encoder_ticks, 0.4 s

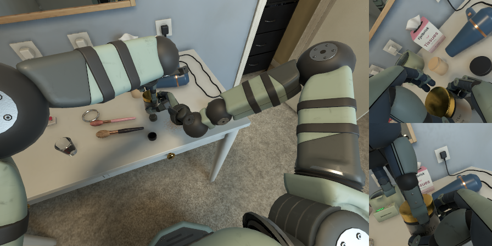R joints 119 39 41 128 -2 58 18, 544 -70 120, 52 77 -36, 83 -56 -1, 42, tips 14 11 104, 18 66 105, 3 66 105, -10 64 102. L joints 134 -17 57 72 65 -16 8, 549 -69 157, 1 1 -100, -98 -19 -1, 56, tips 13 -4 104, 20 -73 106, 5 -73 105, -9 -33 54. Torso joints 575. Camera 124 -29 540, 57 -22 -80, -36 -93 0
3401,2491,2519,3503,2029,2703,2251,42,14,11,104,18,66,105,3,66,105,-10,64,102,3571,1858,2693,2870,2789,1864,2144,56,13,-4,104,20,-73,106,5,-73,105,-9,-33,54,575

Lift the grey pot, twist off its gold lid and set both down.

3411,2548,2452,3449,1866,2467,2070,27,14,33,100,18,54,103,4,59,103,-10,60,102,3577,1996,2692,3003,2589,1923,1914,55,12,-5,104,20,-73,105,5,-73,105,-9,-34,55,575
